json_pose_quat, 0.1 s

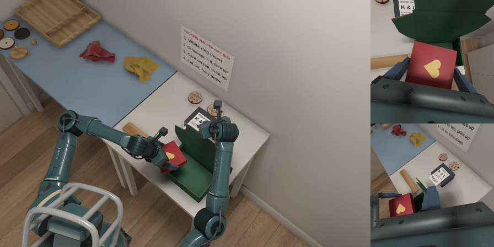R 635 17 1110, 30 58 -76, 89 -46 0, 0. L 481 74 992, 48 -21 -85, -33 -94 5, 105. Base. Camera 59 -347 2215, 40 33 -85, 66 -76 2
{"right": {"position": [0.635, 0.017, 1.110], "rotation": [0.181, -0.802, -0.485, -0.298], "gripper": 0.000}, "left": {"position": [0.481, 0.074, 0.992], "rotation": [0.070, 0.949, -0.152, 0.265], "gripper": 0.105}, "base": [0.000, 0.000, 0.000]}

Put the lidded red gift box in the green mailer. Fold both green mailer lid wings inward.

{"right": {"position": [0.645, 0.018, 1.094], "rotation": [0.163, -0.811, -0.491, -0.271]}, "left": {"position": [0.489, 0.037, 0.952], "rotation": [0.045, 0.960, -0.074, 0.268], "gripper": 0.101}}
